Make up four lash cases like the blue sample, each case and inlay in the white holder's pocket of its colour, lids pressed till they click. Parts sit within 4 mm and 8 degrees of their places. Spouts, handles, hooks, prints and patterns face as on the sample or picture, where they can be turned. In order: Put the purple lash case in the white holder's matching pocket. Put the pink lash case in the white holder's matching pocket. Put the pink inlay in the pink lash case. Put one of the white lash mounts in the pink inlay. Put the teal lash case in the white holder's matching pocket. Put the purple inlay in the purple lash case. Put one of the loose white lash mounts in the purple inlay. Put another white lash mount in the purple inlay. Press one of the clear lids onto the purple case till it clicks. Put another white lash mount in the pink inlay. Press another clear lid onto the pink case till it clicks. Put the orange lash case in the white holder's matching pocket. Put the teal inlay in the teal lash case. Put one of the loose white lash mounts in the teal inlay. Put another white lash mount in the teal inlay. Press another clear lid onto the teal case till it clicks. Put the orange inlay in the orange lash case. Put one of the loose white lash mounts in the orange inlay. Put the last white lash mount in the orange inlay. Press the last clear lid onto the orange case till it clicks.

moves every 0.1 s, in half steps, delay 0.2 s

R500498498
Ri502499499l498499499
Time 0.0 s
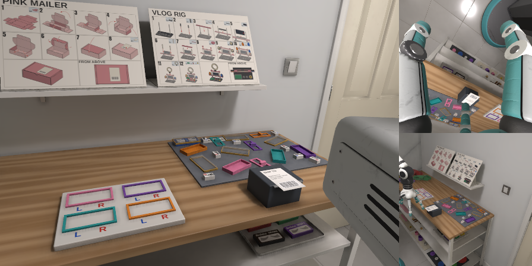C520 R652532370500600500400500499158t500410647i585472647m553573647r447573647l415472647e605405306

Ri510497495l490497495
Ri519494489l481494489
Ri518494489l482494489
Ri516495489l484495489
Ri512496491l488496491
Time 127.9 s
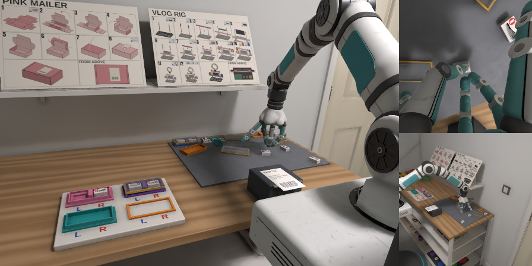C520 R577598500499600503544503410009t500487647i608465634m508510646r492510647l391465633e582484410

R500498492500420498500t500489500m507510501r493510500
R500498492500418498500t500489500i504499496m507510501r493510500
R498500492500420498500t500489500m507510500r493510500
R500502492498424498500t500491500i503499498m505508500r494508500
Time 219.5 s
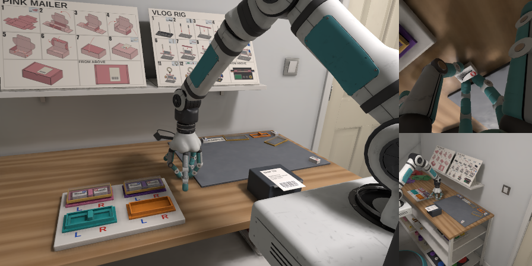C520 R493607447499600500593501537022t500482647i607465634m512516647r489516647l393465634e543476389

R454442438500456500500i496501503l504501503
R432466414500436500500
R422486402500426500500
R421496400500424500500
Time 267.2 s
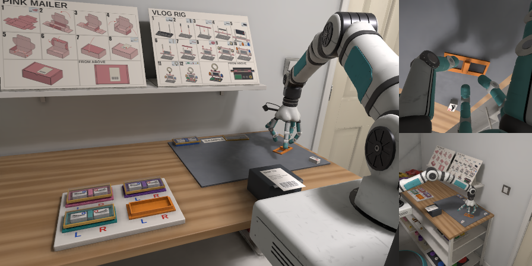C520 R595598513499600502599501515047t500468647i613463629m519525646r482525646l387463629e590495417

R504508499498440498500
R502508500500456498500
R502506500500476500500
R502502498
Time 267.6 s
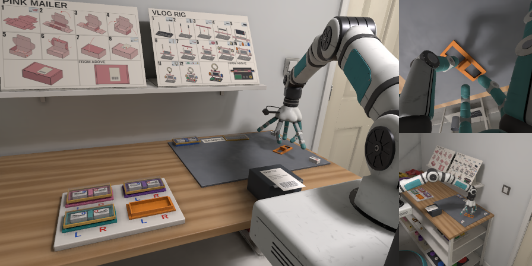C520 R597599513500600500578500562047t500468647i613463629m519525646r482525646l387463629e591497419

hold
R500498498500500500500
hold
R500500498t500501500m499499500
R499512496t500505500m497497500r502497500
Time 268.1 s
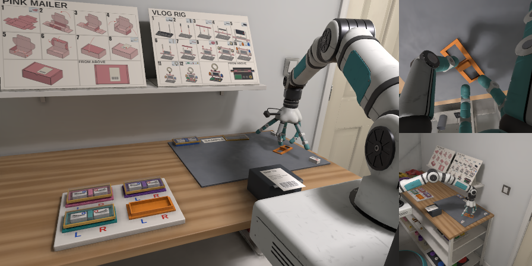C520 R597600513500600500571500570047t500468647i613463629m519525646r482525646l387463629e591498419

R501528494m497496500r503496500
R501530494t500505500m497496500
R501520496t500505500m497496500r503496500
R500508498t500505500m497496500r503496500
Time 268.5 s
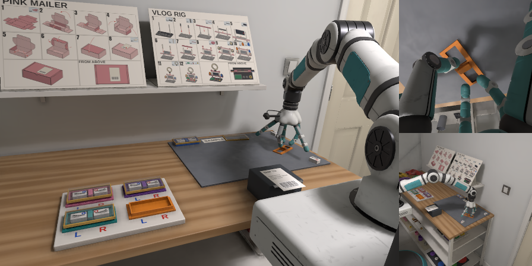C520 R597603513500600500571500570041t500472647i613463629m517523647r483523646l387463629e591500420

R500502498t500505500m497496500r503496500
Rt500505500m497496500r503496500
Rt500505500m497496500r503496500
Rt500505500m497496500r503496500
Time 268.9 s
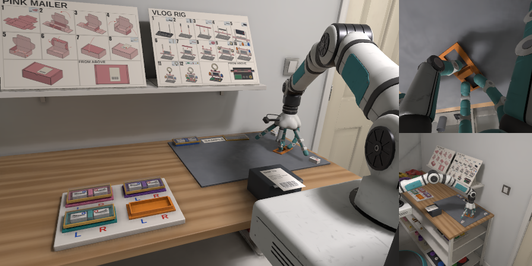C520 R597606513500600500571500570030t500478647i613463629m513519647r486519647l387463629e591501420

Rt500505500m497496500r503496500
Rt500505500m497496500r503496500
Rt500505500m497495500r503496500
Rt500500499m497495500r503496500
